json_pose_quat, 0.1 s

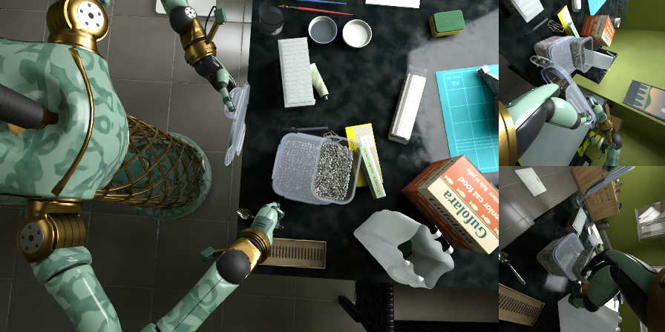R 448 -154 275, 34 -20 -92, 27 96 -10, 9, tips 14 24 90, 14 55 92, 6 37 62. L 346 69 374, 27 -86 43, -48 27 83, 0, tips 15 -37 103, 16 -49 104, 4 -41 104. Camera 400 -117 1083, -2 11 -99, 100 6 -1
{"right": {"position": [0.448, -0.154, 0.275], "rotation": [0.183, 0.127, 0.972, -0.077], "gripper": 0.009, "thumb": [0.014, 0.024, 0.090], "index": [0.014, 0.055, 0.092], "middle": [0.006, 0.037, 0.062]}, "left": {"position": [0.346, 0.069, 0.374], "rotation": [0.796, 0.532, -0.024, 0.287], "gripper": 0.000, "thumb": [0.015, -0.037, 0.103], "index": [0.016, -0.049, 0.104], "middle": [0.004, -0.041, 0.104]}}

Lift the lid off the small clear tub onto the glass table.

{"right": {"position": [0.447, -0.154, 0.275], "rotation": [0.183, 0.128, 0.972, -0.076], "gripper": 0.010, "middle": [0.005, 0.037, 0.062]}, "left": {"position": [0.345, 0.069, 0.374], "thumb": [0.012, -0.053, 0.095], "index": [0.016, -0.035, 0.098], "middle": [0.004, -0.038, 0.102]}}
